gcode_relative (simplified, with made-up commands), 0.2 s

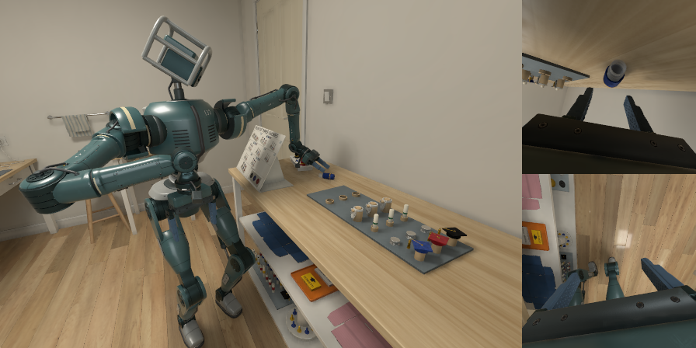R 379 -173 108, 0 0 -100, 0 -100 0, 110. L 295 635 60, 85 17 -50, -19 98 0, 56. Base. Camera 953 -422 484, -70 63 -34, 68 73 -5

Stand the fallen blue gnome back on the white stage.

T2 G91 G1 X0.4 Y0.0 Z-0.7 A0.0 B-0.4 C0.1 S56.2
